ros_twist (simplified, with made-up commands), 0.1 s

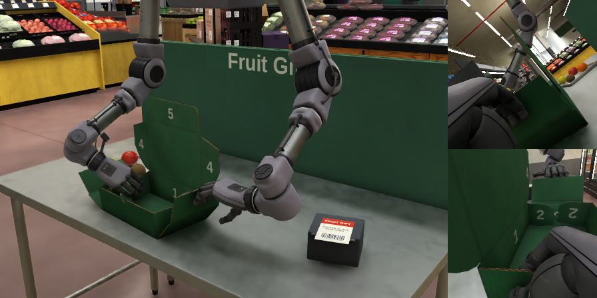R 182 -159 842, -65 9 -75, 8 100 5, 0, tips 16 37 124, 21 49 125, 5 52 125, -11 55 123, -28 46 108. L 220 202 888, 7 -64 -77, -6 76 -64, 52, tips 16 -13 124, 24 -80 126, 5 -80 125, -14 -81 122, -35 -81 109. Base. Camera 1047 1014 1423, -69 -65 -31, -68 73 -2

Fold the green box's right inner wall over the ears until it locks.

right_twist: {linear: {x: 0.000, y: 0.000, z: 0.000}, angular: {x: 0.00, y: 0.00, z: 0.00}}
right_gripper: {position: 0.000}
right_thumb: {thumb_x: 0.000, thumb_y: 0.000, thumb_z: 0.000}
right_index: {index_x: 0.000, index_y: 0.000, index_z: 0.000}
right_middle: {middle_x: 0.000, middle_y: 0.000, middle_z: 0.000}
right_ring: {ring_x: 0.000, ring_y: 0.000, ring_z: 0.000}
right_little: {little_x: 0.000, little_y: 0.000, little_z: 0.000}
left_twist: {linear: {x: -0.003, y: -0.125, z: 0.068}, angular: {x: 0.00, y: 0.00, z: 0.00}}
left_gripper: {position: 0.052}
left_thumb: {thumb_x: 0.000, thumb_y: 0.000, thumb_z: 0.000}
left_index: {index_x: 0.000, index_y: 0.000, index_z: 0.000}
left_middle: {middle_x: 0.000, middle_y: 0.000, middle_z: 0.000}
left_ring: {ring_x: 0.000, ring_y: 0.000, ring_z: 0.000}
left_little: {little_x: 0.000, little_y: 0.000, little_z: 0.000}
cmd_vel: {linear: {x: 0.000, y: 0.000}, angular: {z: 0.00}}
